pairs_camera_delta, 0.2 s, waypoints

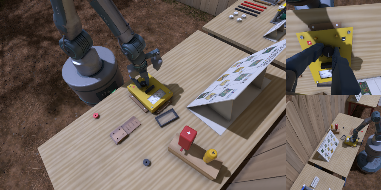R 16 -66 807, 22 50 84, 92 -38 -1, 30. Base. Camera 697, -13 -53 -84

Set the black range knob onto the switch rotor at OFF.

position x=+0 y=+0 z=+0 rotation rx=+0.0 ry=-0.2 rz=+0.1 grip=+10 | base forward=+0 left=+1 turn_left=+0.0
